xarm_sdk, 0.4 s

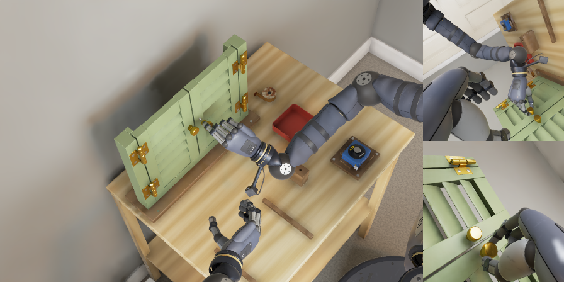R 699 -20 212, 97 -23 0, 12 49 86, 10, tips 15 31 124, 16 66 125, 6 45 62, -10 42 56, -22 42 51. L 505 228 310, 77 -58 -29, 64 74 22, 55, tips 15 -11 124, 21 -82 125, 4 -82 125, -13 -83 121, -28 -84 109. Base. Camera 202 681 1481, 31 -44 -84, -87 -49 -7
right.set_servo_cartesian([698.8, -20.3, 212.1, 90.0, 30.4, 76.5])
right.set_gripper_position(85)
right.move_thumb(15.5, 31.1, 123.8)
right.move_index(15.8, 65.9, 125.3)
right.move_middle(6.4, 45.4, 62.5)
right.move_ring(-10.0, 42.5, 55.9)
right.move_little(-21.9, 41.9, 50.7)
left.set_servo_cartesian([505.4, 228.0, 309.6, 142.9, 68.9, 104.1])
left.set_gripper_position(490)
left.move_thumb(14.9, -11.3, 124.1)
left.move_index(21.4, -81.6, 124.9)
left.move_middle(3.8, -81.7, 125.3)
left.move_ring(-12.9, -82.9, 121.3)
left.move_little(-27.9, -84.3, 109.0)
base.move(0.0, 0.0, 0.0)

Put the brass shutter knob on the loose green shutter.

right.set_servo_cartesian([700.3, -21.5, 211.9, 90.1, 30.4, 76.4])
right.set_gripper_position(0)
right.move_thumb(16.3, 43.7, 119.8)
right.move_index(16.8, 51.9, 121.3)
right.move_middle(6.4, 45.5, 62.4)
right.move_ring(-10.1, 42.7, 55.8)
right.move_little(-21.4, 41.5, 51.0)
left.set_gripper_position(491)
left.move_thumb(15.1, -10.7, 124.1)
left.move_index(21.4, -81.4, 124.9)
left.move_middle(4.5, -82.1, 125.2)
left.move_ring(-12.9, -82.7, 121.3)
left.move_little(-27.8, -84.8, 109.0)
